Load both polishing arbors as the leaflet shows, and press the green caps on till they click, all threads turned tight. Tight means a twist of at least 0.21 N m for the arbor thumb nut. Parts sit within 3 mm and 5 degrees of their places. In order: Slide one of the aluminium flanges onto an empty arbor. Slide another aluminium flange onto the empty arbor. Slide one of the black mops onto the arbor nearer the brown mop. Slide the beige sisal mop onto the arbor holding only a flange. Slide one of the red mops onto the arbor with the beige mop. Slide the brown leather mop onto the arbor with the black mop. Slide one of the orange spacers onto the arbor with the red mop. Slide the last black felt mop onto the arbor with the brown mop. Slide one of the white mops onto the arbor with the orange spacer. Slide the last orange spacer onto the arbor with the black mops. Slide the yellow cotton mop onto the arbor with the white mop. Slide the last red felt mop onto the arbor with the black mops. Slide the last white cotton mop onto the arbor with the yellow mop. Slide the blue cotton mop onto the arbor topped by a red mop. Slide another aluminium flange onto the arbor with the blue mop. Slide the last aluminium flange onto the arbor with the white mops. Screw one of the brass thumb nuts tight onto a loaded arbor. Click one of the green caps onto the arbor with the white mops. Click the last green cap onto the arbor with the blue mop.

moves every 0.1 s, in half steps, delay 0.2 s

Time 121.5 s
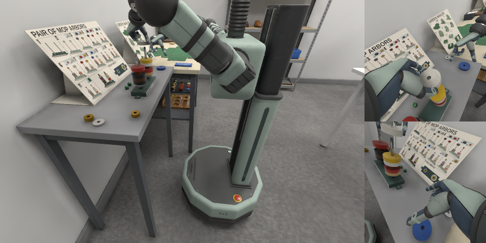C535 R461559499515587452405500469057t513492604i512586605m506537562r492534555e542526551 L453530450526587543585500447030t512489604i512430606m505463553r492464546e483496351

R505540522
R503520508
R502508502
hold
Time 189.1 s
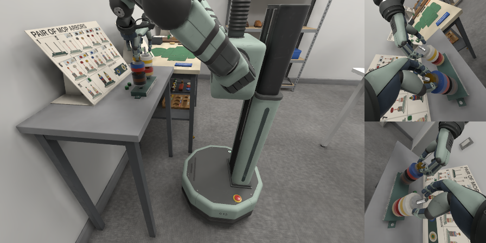C535 R453541451500600500438500422044t513511604i520568605m505567605r492534556e515491521 L450540421500600500516500401022t517479604i520445605m505445605r492466549e489496339

L504498500500536500500
L504498502500536500500t493473490i498515495r500499499
L502498502500534500500t491473490r500499499
L502498500500526500500
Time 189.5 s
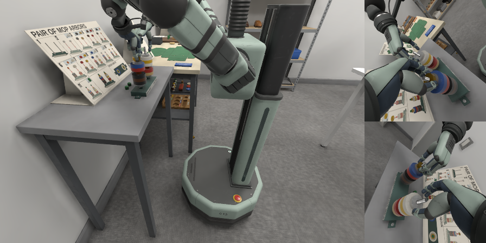C535 R453541451500600500438500422044t513511604i520568605m505567605r492534556e515491521 L450540421500600500490500400020t521478604i519445605m504446604r492465548e488496342

L502498500500518500500t488474490i499515495
L502500500500498500500
Lt485474489m502510496
hold
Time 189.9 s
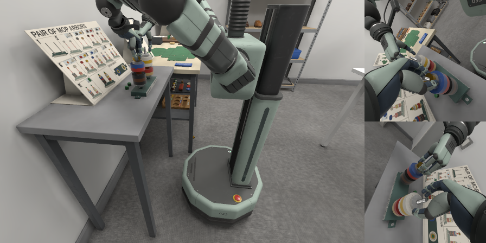C535 R453541451500600500438500422044t513511604i520568605m505567605r492534556e515491521 L450540421500600500475500403019t522477604i519445605m503447604r492464547e487495346

Lt484474489
hold
Rt500502500i500498500m500498500 Lt490479493i499511497m500508497
R502500500t500505500i500495500m500495500 Lt495493498i500504499m500503499
Rt500509500i500492500m500492500 Lt500501500i500499500m500501500
Rt500511500i500490500m500490500 Lm500499500
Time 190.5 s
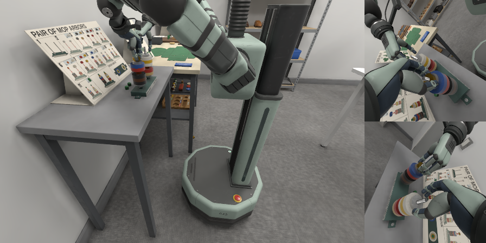C535 R453541451500600500438500422042t513512605i520567605m505567605r492534556e515491521 L450540421500600500479500402020t522478604i519445605m504446605r492464547e487495345

R504500500500502500500t500511500i500489500m500490500 Lt499501500i500499500
R504500500500514500500t500506499i500497500m500497499r500500499 Li500499500m500499500
R502498500500528500500t500499500m500499500r500500499 Lt499502500i500497500m500497500
R502498500500534500500t500501500i500499500m500498500r500499500 Lt495506500i500493500m501492500r500501502
